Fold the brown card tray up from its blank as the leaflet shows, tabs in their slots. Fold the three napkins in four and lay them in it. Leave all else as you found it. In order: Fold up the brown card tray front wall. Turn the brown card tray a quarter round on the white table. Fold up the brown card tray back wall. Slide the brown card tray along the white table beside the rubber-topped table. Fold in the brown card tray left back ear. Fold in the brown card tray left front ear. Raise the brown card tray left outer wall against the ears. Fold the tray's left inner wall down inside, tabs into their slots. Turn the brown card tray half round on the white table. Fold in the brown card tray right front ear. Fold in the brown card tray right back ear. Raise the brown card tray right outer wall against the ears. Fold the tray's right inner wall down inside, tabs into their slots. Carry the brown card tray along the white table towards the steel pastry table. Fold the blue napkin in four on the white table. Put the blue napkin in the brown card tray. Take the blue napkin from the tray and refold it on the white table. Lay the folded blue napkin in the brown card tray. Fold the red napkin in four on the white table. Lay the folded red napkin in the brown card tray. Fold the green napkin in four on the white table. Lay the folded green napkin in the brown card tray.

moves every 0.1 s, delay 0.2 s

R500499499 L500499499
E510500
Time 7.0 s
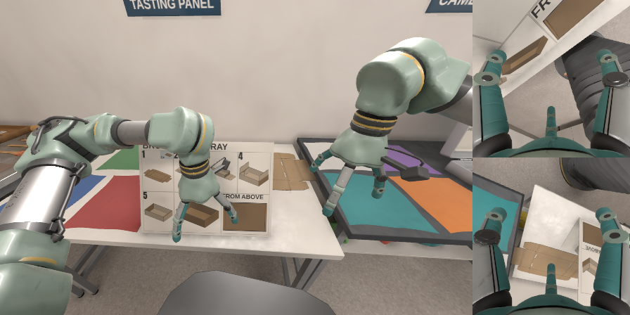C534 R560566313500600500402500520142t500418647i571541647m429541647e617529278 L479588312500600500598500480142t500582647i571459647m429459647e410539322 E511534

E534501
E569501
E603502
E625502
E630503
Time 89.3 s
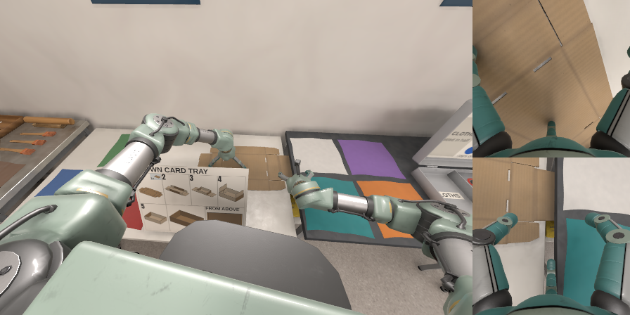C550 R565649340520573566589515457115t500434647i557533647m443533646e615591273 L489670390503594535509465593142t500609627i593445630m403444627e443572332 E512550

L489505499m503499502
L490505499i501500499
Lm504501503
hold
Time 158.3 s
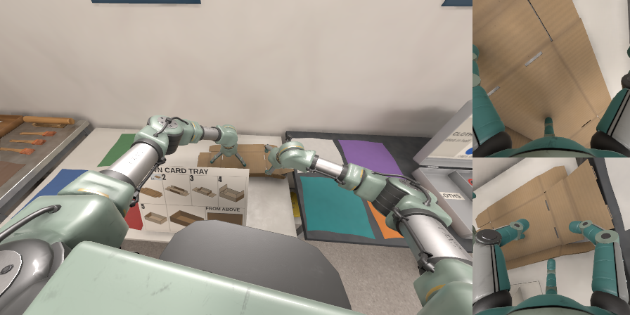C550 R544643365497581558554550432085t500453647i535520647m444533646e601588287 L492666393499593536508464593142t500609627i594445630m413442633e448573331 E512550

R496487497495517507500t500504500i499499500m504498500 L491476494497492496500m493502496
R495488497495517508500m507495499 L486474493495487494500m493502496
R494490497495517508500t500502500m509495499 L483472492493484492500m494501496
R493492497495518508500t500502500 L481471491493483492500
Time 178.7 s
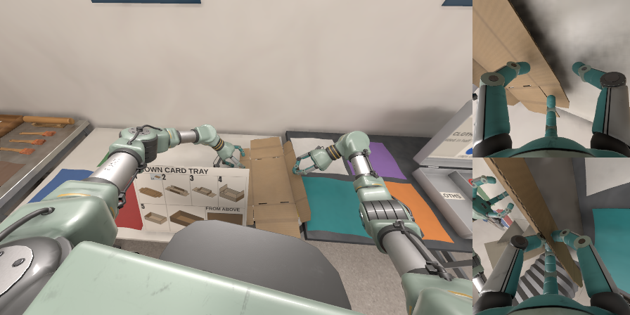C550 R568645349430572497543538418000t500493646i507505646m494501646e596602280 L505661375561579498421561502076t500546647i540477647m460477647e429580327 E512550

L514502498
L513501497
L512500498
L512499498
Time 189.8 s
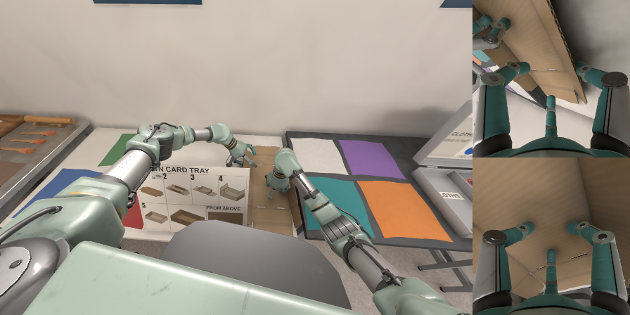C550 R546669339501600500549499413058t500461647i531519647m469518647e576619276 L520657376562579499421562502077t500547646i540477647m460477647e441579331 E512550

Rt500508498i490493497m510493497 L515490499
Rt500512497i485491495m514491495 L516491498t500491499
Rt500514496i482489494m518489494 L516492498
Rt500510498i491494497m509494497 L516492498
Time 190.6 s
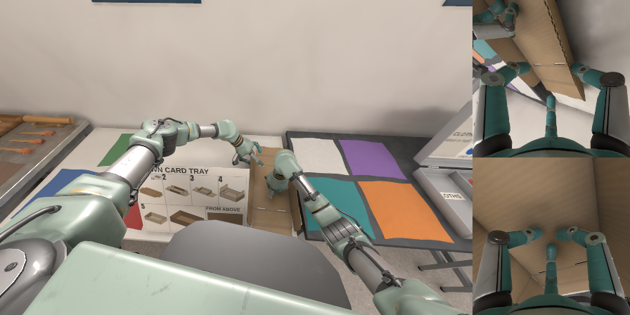C550 R545670338499600502549502413024t500475641i515509641m485509641e576619273 L527653375562579499421562501075t500545647i540477647m460477647e445575331 E512550

R501517493t500492504i511506504m489506504 L517499498t500494499
Ri511506504m489507504 L517501498
Rt500491504m489506505 L517502498t500495499
Ri511506505 L516504499
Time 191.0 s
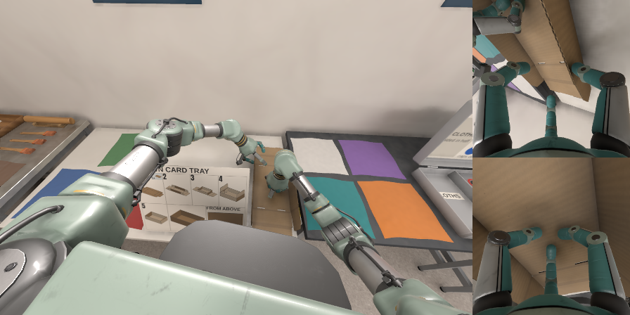C550 R545670339499600503549503413028t500475642i518511642m482510641e576620274 L532652375562579499421562502075t500544647i540477647m460477647e449576332 E512550

Rt500490504m489506505 L515505499
Rm489507505 L514507499t500497500
L513507499t500498500
Lt500499501
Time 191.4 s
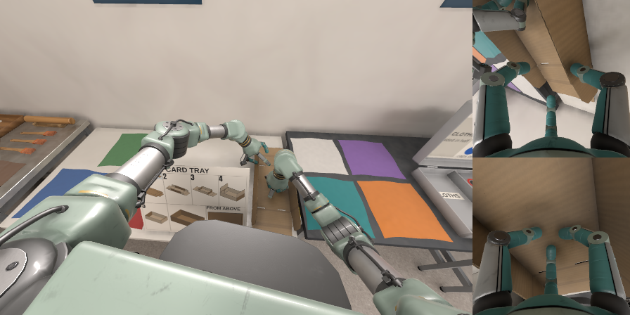C550 R545670339500600502549502413030t500475642i519511642m481511641e576619275 L536653375561579499421562502074t500543646i540477647m460477647e454577331 E512550

L507504499t500500501
Ri511506505 Lt500501501
Rm488507505 Lt500502501
hold
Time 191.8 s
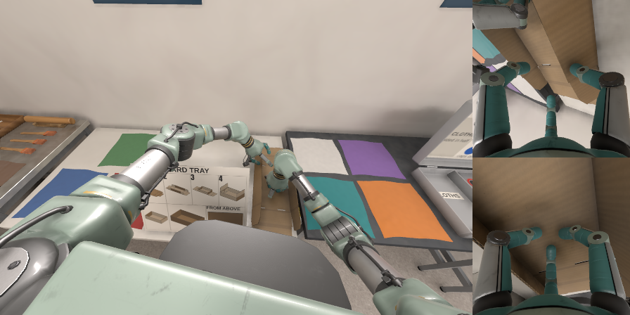C550 R545670340499600502549502413030t500475642i519511642m481511641e576619275 L539655375561579499421561501073t500542646i540477647m460477647e457579331 E512550

Lt500503500
Lt500503500
Lt500504500
L503502499
L506503498
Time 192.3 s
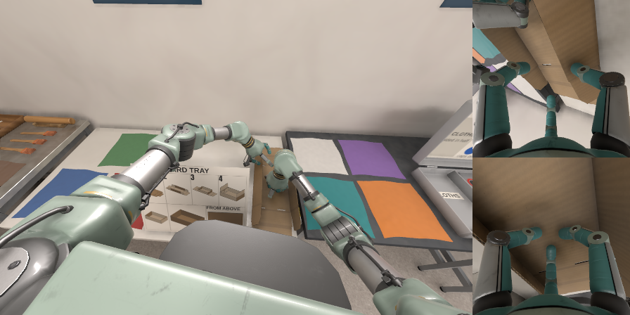C550 R545670339499600502549502413030t500475642i519511642m481511641e576619275 L539655375561579499421561502074t500544646i540477647m460477647e458579331 E512550

L508504498t500503501
L509504497
L509504497
L508504498
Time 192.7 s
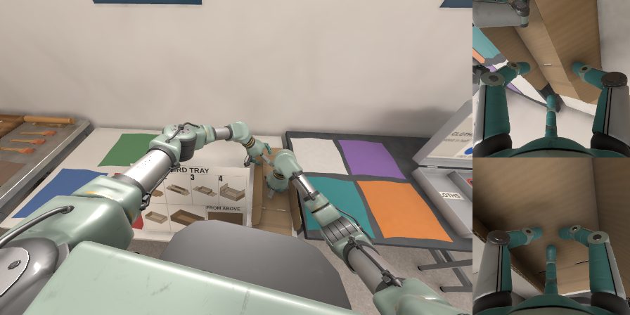C550 R545670339500600502549502413030t500475642i519511642m481511641e576619275 L540655375561579499421561502076t500546646i540477647m460477647e459579330 E512550

L508504498t500499500
L508505498
hold
Lt500497500
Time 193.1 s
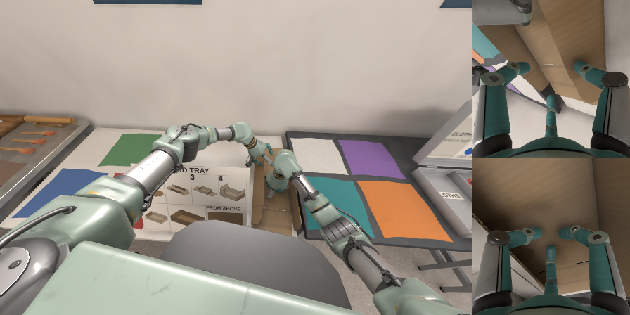C550 R545670339500600502549502413030t500475642i519511642m481511641e576619275 L542655375561579499421561502078t500549647i540477647m460477647e461579330 E512550

L506504497500501498500t500496501
hold
Lt500495501
Lt500495500
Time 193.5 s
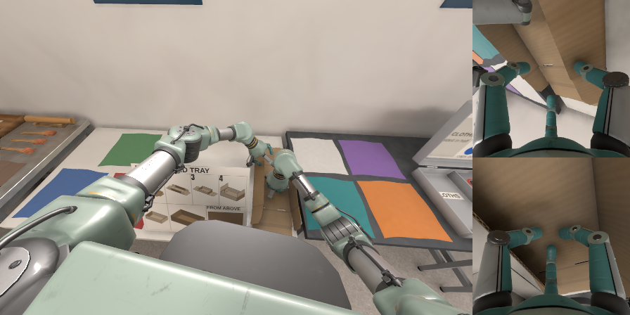C550 R546670340500600502549502413030t500475642i519511642m481511641e576619276 L542656375560580499420560502078t500549646i540477647m460477647e463580330 E512550

Lt500494500
hold
Lt500494500
Lt500494500
L505500497500500496500t500493500
L503494497500500495500e492499502
L499490497
L493489497499500496500t500492500
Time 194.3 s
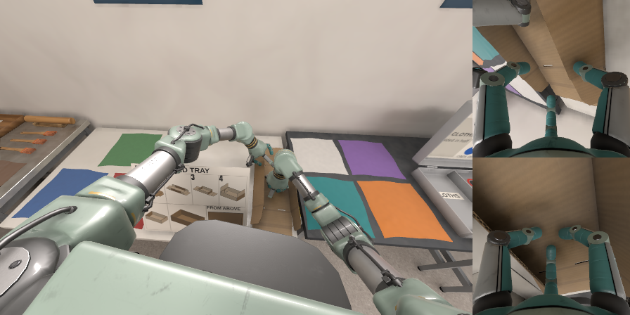C550 R546670340500600502549502413030t500475642i519511642m481511641e576619275 L542656375560580499420560502077t500548647i540477647m460477647e462580330 E512550

L486492499
L482494499
L480496500t500499500
L480499501t500501500
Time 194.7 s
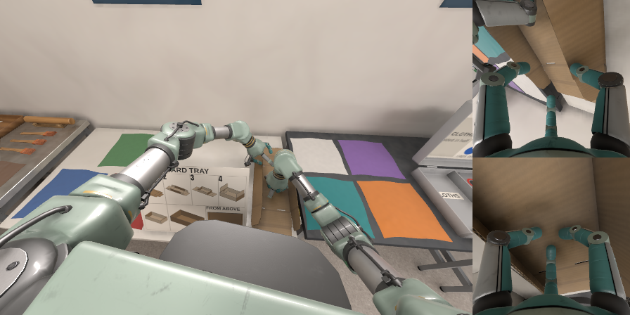C550 R545670339499600502549502413030t500475642i519511642m481511641e575619275 L540653374563578498422563502073t500542647i540477647m460477647e456577331 E512550

L480499501t500503500
L480495501t500504500
L482488501t500504500
L484480500t500503500
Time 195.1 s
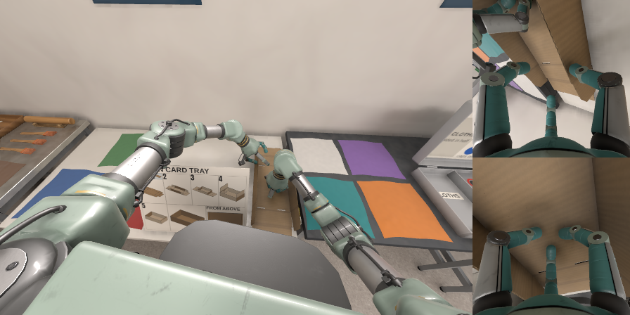C550 R545670339500600502549502413030t500475642i519511642m481511641e576619275 L533652374563577498423563502073t500541647i540477647m460477647e449577332 E512550

L487474500t500502500e482479505
L489472499e484477505
L492476499
L495485499
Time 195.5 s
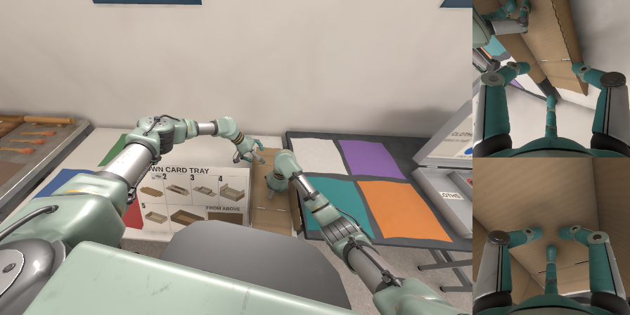C550 R545670339500600502549502413030t500475642i519511642m481511641e576619275 L527647374564577498423564502076t500546647i540477647m460477647e442573333 E512550

hold
hold
hold
hold
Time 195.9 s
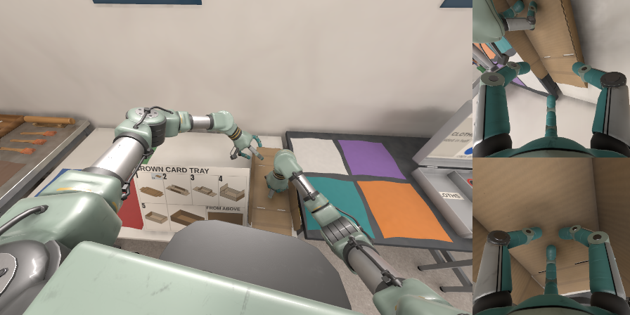C550 R545670339500600502549502413030t500475642i519511642m481511641e576619275 L525641374563577498423564502076t500546647i540477647m460477647e439567334 E512550

hold
L501500500
L502501501
hold
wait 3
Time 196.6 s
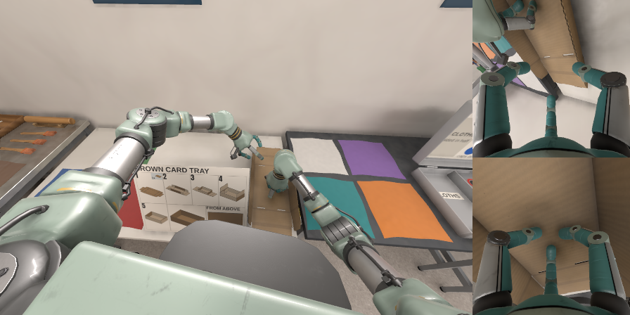C550 R545670339500600502549502413030t500475642i519511642m481511641e576619275 L525641375564577498423564502076t500546647i540477647m460477647e439568334 E512550

E496500
E480500
E454499
E421498
E390498
E363497
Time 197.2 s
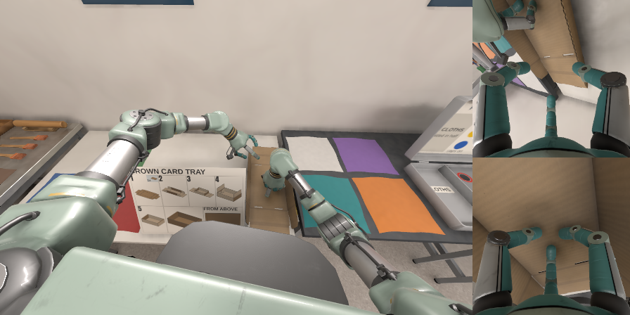C550 R539670342499600502554502416030t500475642i519511642m481511641e573619279 L517641376564577502423564497076t500546647i540477647m460477647e433568330 E509550

E342497
E329496
E323496
E326496
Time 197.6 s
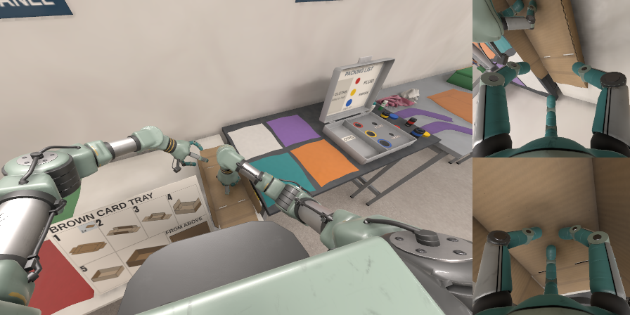C549 R481671347498600502587502451030t500475642i519511642m481511641e540620308 L446642367555577531433564461076t500546647i540477647m460477647e393568287 E481549

E337497
E357497
E382498
E414498
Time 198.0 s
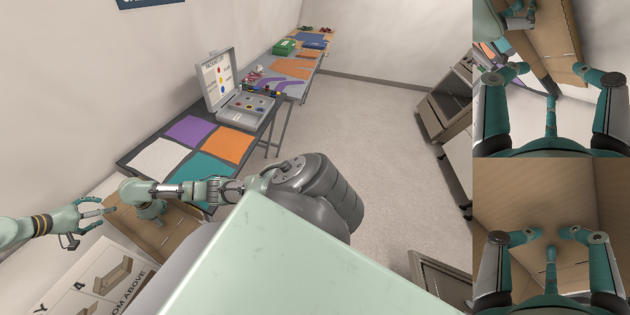C548 R408671306498600500598502519030t500475642i519511642m481511641e479620315 L369642299522577560474564427076t500546647i540477647m460477647e381568204 E440548

E447499
hold
hold
hold
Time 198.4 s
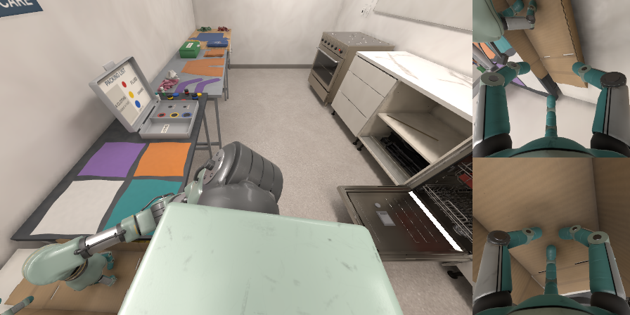C548 R384671262498600499582502558030t500475642i519511642m481511641e445620299 L351642239495577563506564423076t500546647i540477647m460477647e401569157 E416548

hold
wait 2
R507512502t500495504i503502504m497502504 L501491498499503503500
R507507502t500504501i493496500m507496500 L502483496497507506500
R507502502t500514496i482489492m518490492 L503476494496510508500
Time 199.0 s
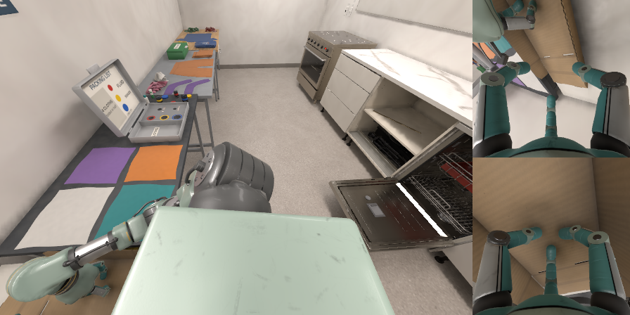C548 R383671258498600499579502561030t500475642i519511642m481511641e442620297 L351642234493577563509564423076t500546647i540477647m460477647e403569154 E414548

R506498502t500522491i473485484m527485484 L505475493496511508500
R505489503t500521491i477487485m522487485 L506474493496511508500
R501477502t500487508i516511510m483511510 L506473493496511509500
R500473502 L505476494496509508500
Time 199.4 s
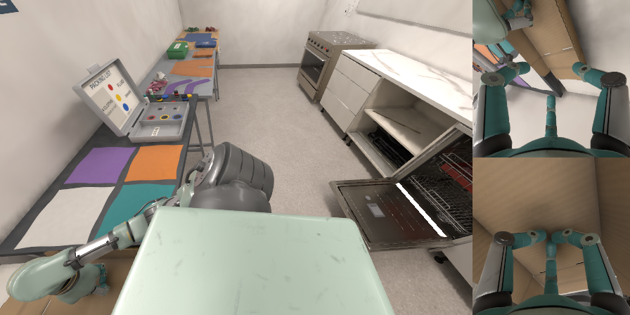C548 R385672258500600500579500561001t500487639i506502637m494502637e444620297 L352636232493579561498561421076t500546647i540477647m460477647e405564150 E414548

Le499490499
hold
hold
hold
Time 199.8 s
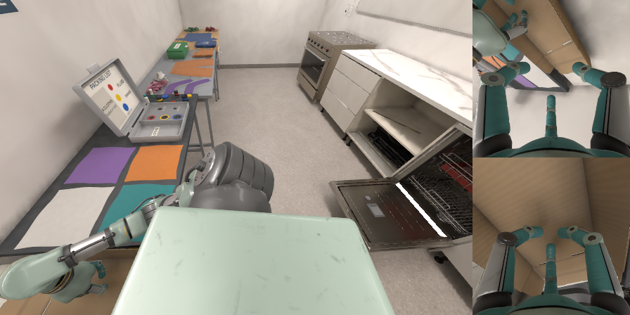C548 R385665259500600500579500561030t500475646i519511646m480511646e442618299 L353629229492581559484557420076t500546647i540477647m460477647e405558147 E414548

R501498500i501500500
hold
hold
E504500
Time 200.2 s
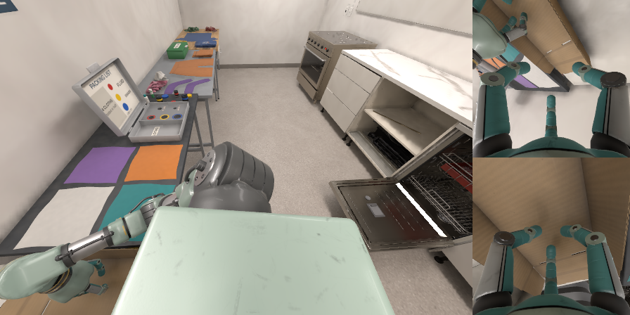C548 R385664259500600500579500561035t500474647i522513647m477513647e442618299 L353629229492581559483557419076t500546647i540477647m460477647e405557147 E414548

E520501
E547503
E581505
E614506
E641507
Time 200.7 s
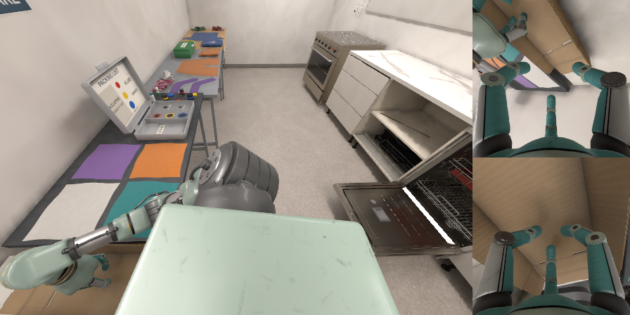C548 R387664265500600500583500556036t500474647i522513647m477513647e446618302 L354629238496581559479557421076t500546647i540477647m460477647e400557153 E417548

L502498500 E658508
E664509
E659509
E642508
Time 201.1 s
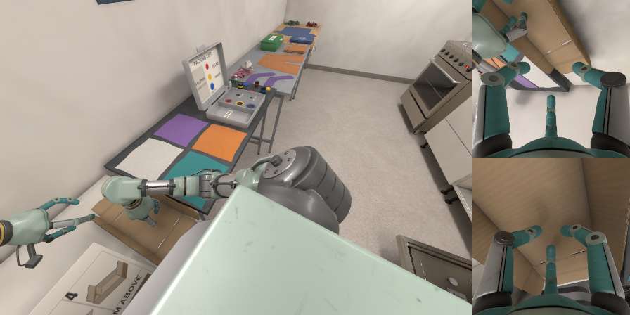C549 R419663315500600500600500510036t500474647i522513647m477513647e488617319 L376628307525581554443557440076t500546647i540477647m460477647e376556210 E446550

E616506
E581504
hold
hold
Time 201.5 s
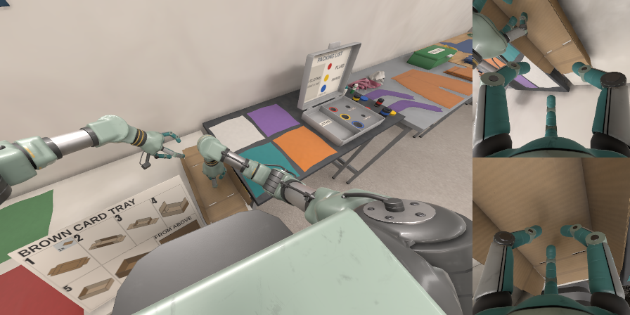C551 R483663346500600500587500451036t500474647i522513647m477513647e542616310 L443627364551581530419557483076t500546647i540477647m460477647e388555284 E481552

hold
hold
hold
hold
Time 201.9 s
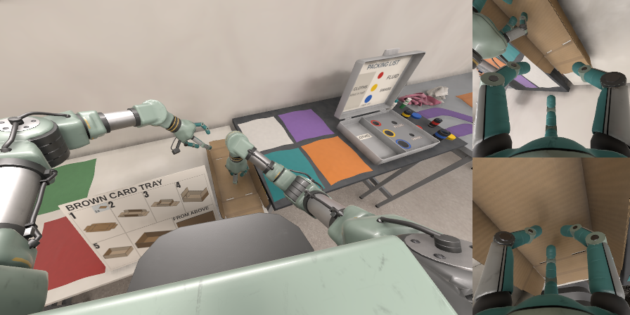C552 R501663347500600500578500438036t500474647i522513647m477513647e554616302 L465627371555581522418557496076t500546647i540477647m460477647e398555301 E490552

hold
R501491500500503500500 L499490496503504502500
R502483502500506500500 L498482494506508505500
R502475503500509500500 L496473492508512507500
R502473503500510500500 L496472491509513508500
R503474503500510500500 L496472491508513507500
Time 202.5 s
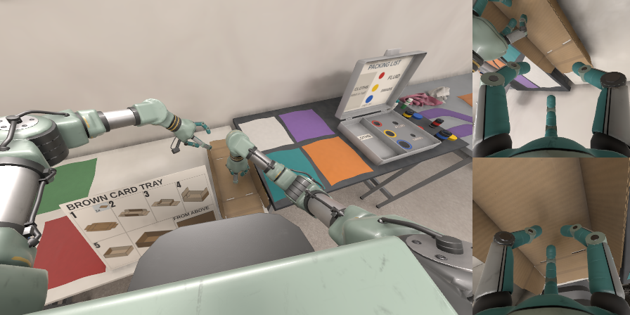C552 R502661347500600500577500436036t500474647i522513647m477513647e555616303 L465625370554581522417556501076t500546647i540477647m460477647e397553301 E490552

R503477504500510500500 L496472491509513507500
R504481505500512500500e509482516 L495472491508513507500
R506485505500514500500 L496471491509513507500
R508488506500516500500 L495471491508513508500e496481496
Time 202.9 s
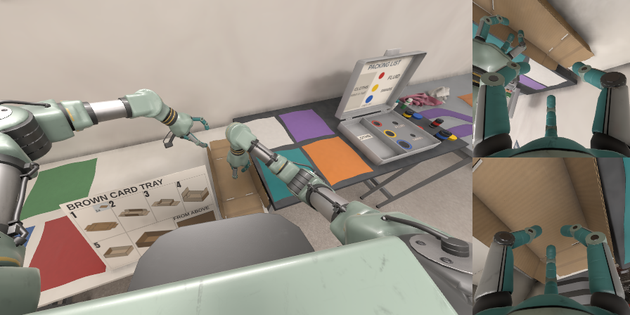C552 R502653349500600500569500428036t500474647i522513647m477513647e556611307 L463616368551583522414548518076t500546647i540477647m460477647e394547299 E490552

R508490506500517500500 L496472491509513508500e496479495
R509491506500517500500 L496472491508513508500
R509492506500517500500 L496473491509513507500
R509492506500517500500 L495474490508513507500
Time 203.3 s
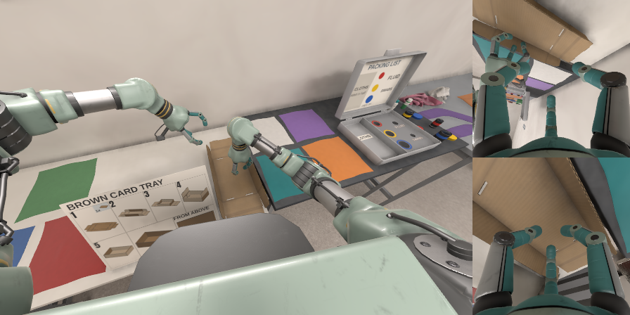C552 R504649351500600500556500417036t500474647i522513647m477513647e560607311 L461607365547585523414538535076t500546647i540477647m460477647e392540297 E490552

R508493507500517500500 L495475489509513507500
R509495507500516500500 L495478487508513507500
R509496507500515500500 L495482486508513507500
R509497507500514500500 L494486484508513507500
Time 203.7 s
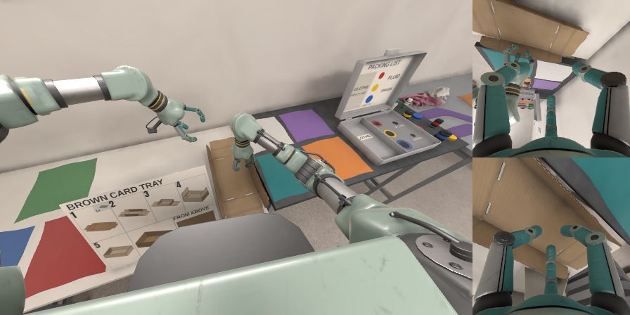C552 R507647353500600500541500409036t500474647i522513647m477513647e562604313 L460600363544586525418528549076t500546647i540477647m460477647e389535294 E490552

R508497507501514500500 L494488482509513508500
R508498507501514500500 L493490481509512507500
R508498507500514500500 L493490481509513507500
R508498507500514500500 L493490481508513507500
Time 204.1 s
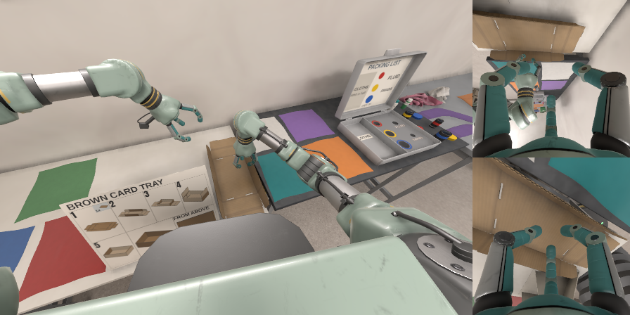C552 R510646356500600500522499403036t500474647i522513647m477513647e564603314 L457594358541587527425514565076t500546647i540477647m460477647e386532291 E490552

R508498507500514500500 L493490481508513508500
R509499506500514500500 L493490481508513508500
R509499506500514500500e499500500 L493490481509513507500
R508499506500514500500 L493490481509513507500
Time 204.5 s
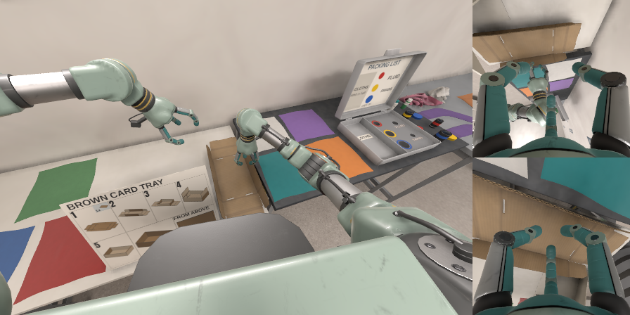C552 R512646359500600500507500400036t500474647i522513647m477513647e565601314 L455591353538587531435502576076t500546647i540477647m460477647e382530286 E490552

R508498507501513500500 L493490481509513507500
R508498507501513500500 L493490481508513507500
R508498507501513500500 L494491482508512507500e492495488
R506498504500510500500 L496493487
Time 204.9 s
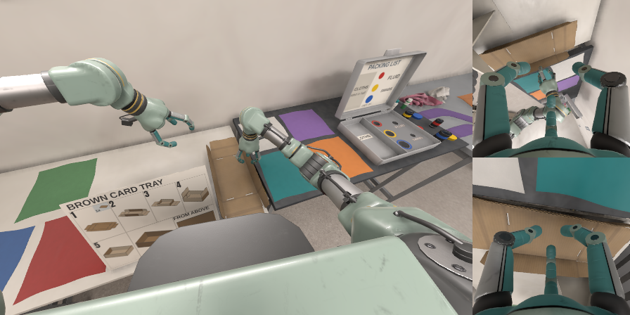C552 R515646361500600500491500400036t500474647i522513647m477513647e565601314 L452588347535587534447488584076t500546647i540477647m460477647e377529281 E490552

L498496492503504503500
hold
R501499499
hold
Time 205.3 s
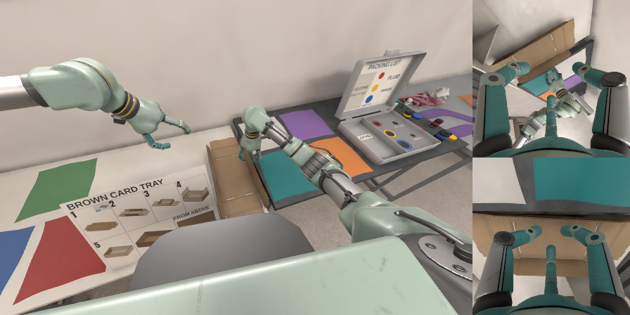C552 R517646363500600500479500402036t500474647i522513647m477513647e566600315 L450586343534587537457479588076t500546647i540477647m460477647e375527278 E490552

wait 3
L501498497
hold
hold
L501498498
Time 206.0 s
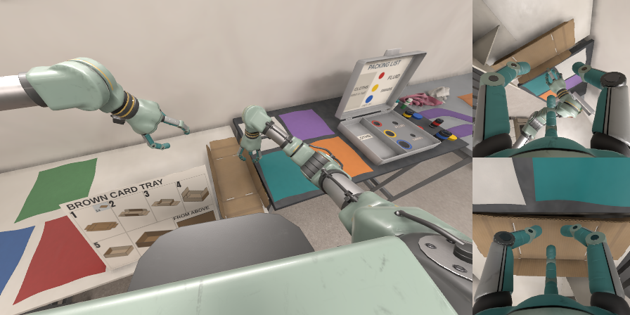C552 R517646363500600500478500402036t500474647i522513647m477513647e566600315 L450586342534587537457479588076t500546647i540477647m460477647e375527277 E490552

hold
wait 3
B499499501
B499499502
R502498500 B499498503
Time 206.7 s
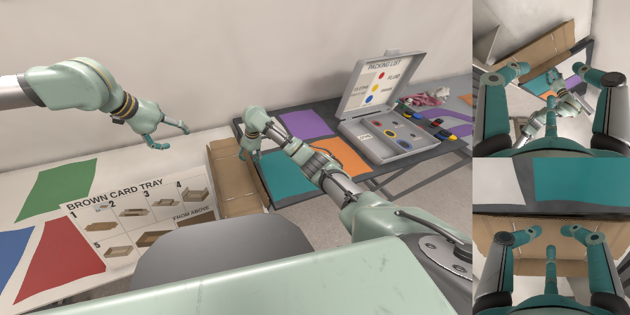C552 R517646363500600500478500402036t500474647i522513647m477513647e566600315 L450586342534587537457479588076t500546647i540477647m460477647e375527277 E490552

R502498500500501501500 B499498503
B498497503
R502499500 B498497504
R503499499500501500500 B498497505
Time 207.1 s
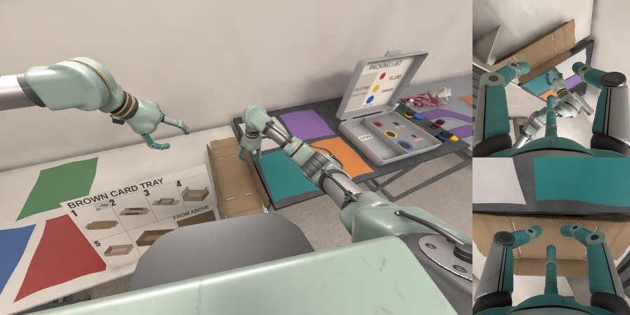C552 R517646364500600500478500402036t500474647i522513647m477513647e566600315 L450586342534587537457479588076t500546647i540477647m460477647e375527277 E490552

R503498500 B498496506
R503498500500502500500 B497496506
R502498501 B497495506
R503499501500502500500 B497495507
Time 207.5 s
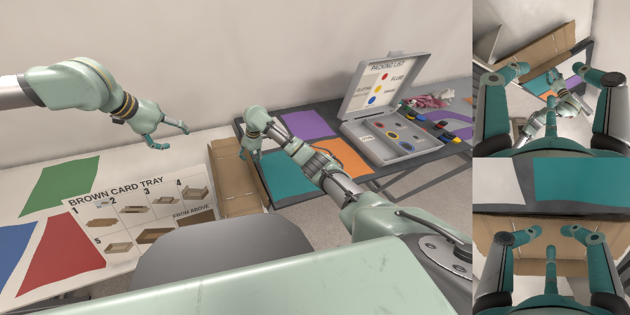C552 R518646364500600500477500403036t500474647i522513647m477513647e567600315 L450586342534587537457479588076t500546647i540477647m460477647e375527278 E490552

R503498501500502500500 B497494508
R503498501500502500500 B496494509
R503498501501502500500 B496494509
R504499501501502500500 B496494509
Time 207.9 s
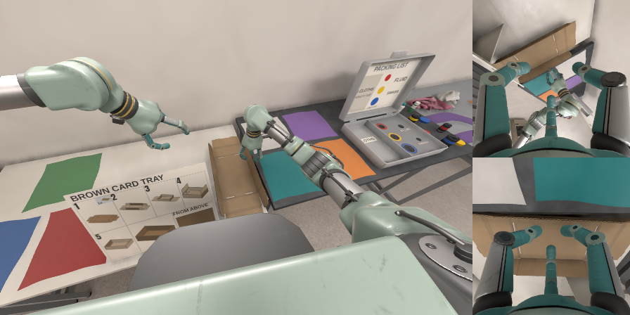C552 R518646365500600500475499403036t500474647i522513647m477513647e567600315 L450586342534587537457479588076t500546647i540477647m460477647e374527278 E490552

R504499501500503500500 B495493510
R504499501500503500500 B495493510
R504498501500503500500 B495492511
R505498501500503500500 B495492511
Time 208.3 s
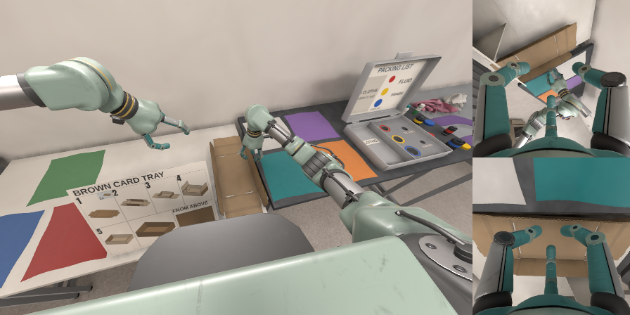C552 R519646365500600500472500404036t500474647i522513647m477513647e567600315 L450586342534587537457479588076t500546647i540477647m460477647e375527278 E490552

R505499502500503500500 B494491512
R506498502500503500500 B494491513
R505498502500503500500 B494491514
R505498502500503500500 B494490514
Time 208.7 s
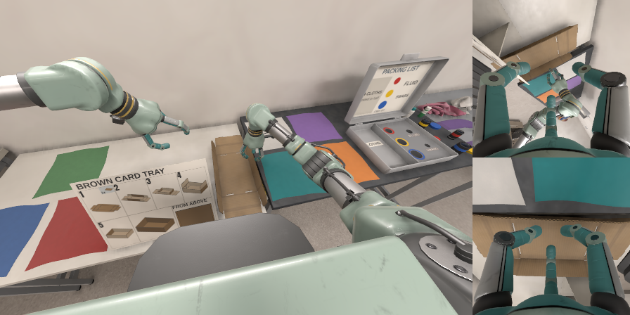C552 R520646366500600500469500405036t500474647i522513647m477513647e568600315 L450586342534587537457479588076t500546647i540477647m460477647e374527278 E490552

R505499502500504500500 B494490514
R505498502501504500500 B494489514
R506499502501504500500 B493490515
R506498502500504500500 B493489516
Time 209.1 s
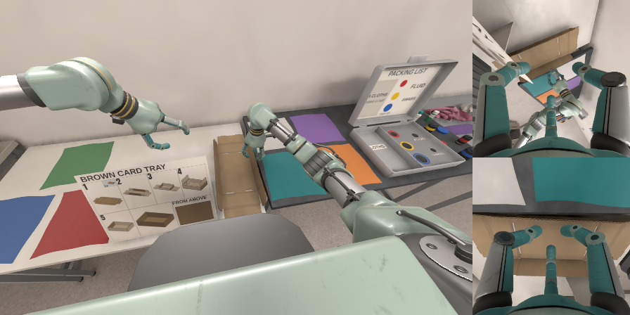C552 R522646368500600500465500406036t500474647i522513647m477513647e568599315 L450586342534587537457479588076t500546647i540477647m460477647e374527278 E490552

R506499501500504500500 B493489516
R506498502500504500500 B493488517
R506499503500504500500 B492488517
R507499503500504500500 B492488518
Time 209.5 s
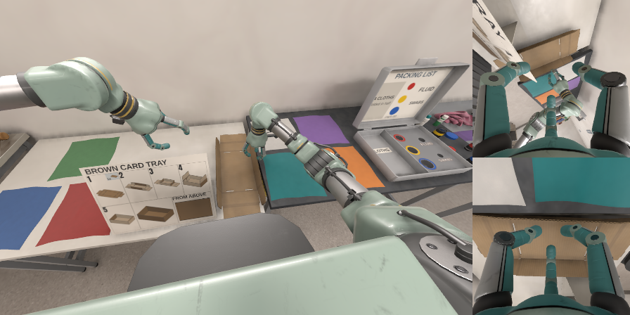C552 R524646369500600500461500408036t500474647i522513647m477513647e569599316 L450586342534587537457479588076t500546647i540477647m460477647e374527278 E490552

R507498502500504500500 B492487517
R507498502500504500500 B492487518
R507498502500504500500 B492487518
R508498502500505500500 B492487519
